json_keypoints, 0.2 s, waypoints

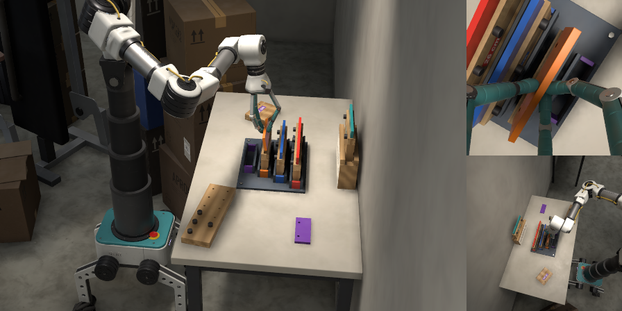R 531 -135 149, 16 -13 -98, -99 -1 -16, 4, tips 0 -13 199, 5 4 199, -4 4 199. Base. Camera 670 -2066 1381, -10 82 -57, 99 13 0
{"arm": {"points": [511.9, -119.7, 266.0, 542.6, -135.0, 150.4, 518.8, -135.4, 146.6], "thumb": [0.0, -13.4, 199.2], "index": [5.0, 3.8, 199.2], "middle": [-4.2, 3.9, 199.4]}, "base": [0.0, 0.0, 0.000]}

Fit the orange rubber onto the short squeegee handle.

{"arm": {"points": [520.2, -119.1, 266.3, 540.8, -134.9, 148.7, 520.9, -135.0, 146.9], "thumb": [0.0, -3.3, 196.2], "index": [-6.2, -4.1, 194.3], "middle": [7.5, -4.2, 194.5]}, "base": [-0.1, 0.0, 0.000]}
